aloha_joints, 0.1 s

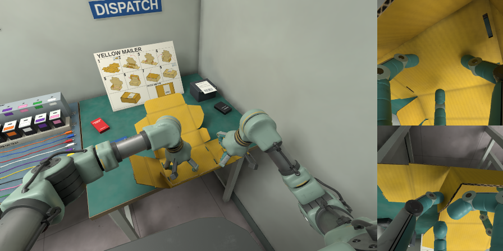R joints 19 34 -11 120 89 -132 3, 471 -291 865, 36 11 -93, 25 95 21, 11, tips 0 -2 148, 17 10 108, -16 10 108. L joints 66 0 -85 78 87 -88 19, 498 -137 828, 13 -24 -96, -9 96 -26, 71, tips 0 43 146, 38 -22 147, -38 -22 147. Torso joints 391. Base. Head -18 44. Camera 101 -27 1430, 69 -22 -69, -31 -95 0
[1.154, -0.003, -1.479, 1.354, 1.524, -1.540, 0.335, 0.50, 0.000, 0.043, 0.146, 0.038, -0.022, 0.147, -0.038, -0.022, 0.147, 0.339, 0.602, -0.188, 2.098, 1.551, -2.298, 0.058, 0.08, 0.000, -0.002, 0.148, 0.017, 0.010, 0.108, -0.016, 0.010, 0.108, 0.391, 0.000, 0.000, 0.000, -0.310, 0.764]

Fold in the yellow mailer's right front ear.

[1.130, 0.008, -1.474, 1.352, 1.495, -1.505, 0.309, 0.54, 0.000, 0.050, 0.148, 0.039, -0.022, 0.147, -0.038, -0.022, 0.147, 0.355, 0.584, -0.250, 2.143, 1.561, -2.336, 0.003, 0.07, 0.000, 0.001, 0.145, 0.017, 0.010, 0.108, -0.016, 0.009, 0.109, 0.391, 0.000, 0.000, 0.000, -0.310, 0.764]
